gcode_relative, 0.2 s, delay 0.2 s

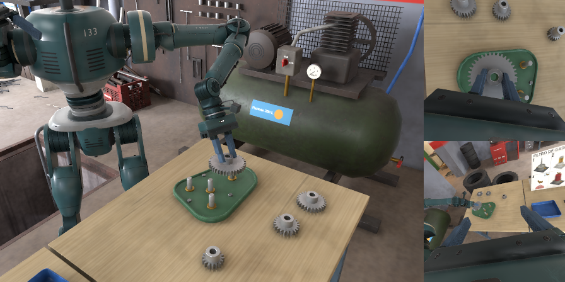R 357 -83 469, 47 72 -50, 79 -60 -11, 110. L 394 411 105, 47 17 -86, 38 -93 2, 33. Base. Camera 1238 142 671, -84 22 -50, 25 97 0

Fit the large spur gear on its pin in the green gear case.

T2 G91 G1 X-1.3 Y0.8 Z-7.9 A0.0 B0.0 C0.0 S0.1
